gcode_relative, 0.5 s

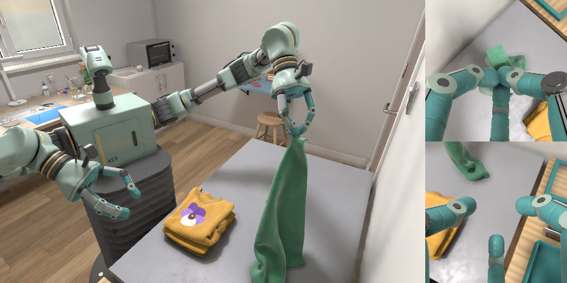R 468 -129 1091, 64 53 -56, 33 -85 -42, 45, tips 0 -31 147, 26 15 147, -26 16 147. L 628 252 1202, 56 -32 -76, -10 -94 32, 1, tips 0 9 144, 4 -2 141, -12 -1 143. Base. Camera 907 -240 1483, -67 55 -50, 65 76 -2

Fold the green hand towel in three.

T1 G91 G1 X0.0 Y0.0 Z0.0 A0.0 B0.0 C0.0 S45.4
T2 G91 G1 X0.0 Y0.0 Z0.0 A0.0 B0.0 C0.0 S12.8
